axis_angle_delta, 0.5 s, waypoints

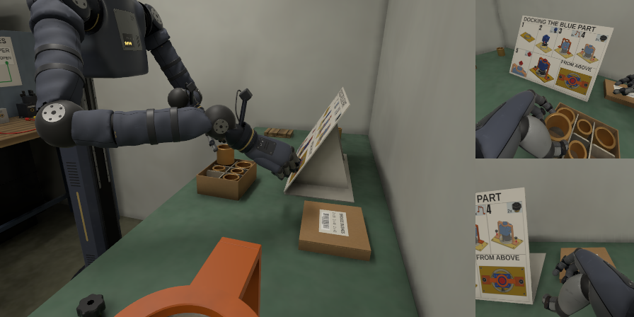R 620 -222 111, 21 64 -74, 95 -31 0, 22, tips 16 21 124, 15 73 125, 6 43 74, -10 41 65, -22 39 59. L 432 -60 108, 37 -55 -75, -83 -56 0, 33, tips 15 -14 124, 14 -79 125, 6 -45 63, -10 -43 56, -22 -42 51. Base. Camera 620 -928 385, -16 93 -34, 99 17 -1

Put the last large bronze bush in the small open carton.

right position: 0.0 0.0 0.0; gripper: 2.3; thumb: 0.0 0.0 0.0; index: 0.0 0.0 0.0; middle: 0.0 0.0 0.0; ring: 0.0 0.0 0.0; little: 0.0 0.0 0.0
left position: 0.0 0.0 -1.1; rotation: -0.53 -0.77 -0.34 0.1; gripper: 1.7; thumb: 0.3 -2.1 -0.3; index: 0.3 2.1 -0.4; middle: 0.0 0.0 0.0; ring: 0.0 0.0 0.0; little: 0.0 0.0 0.0
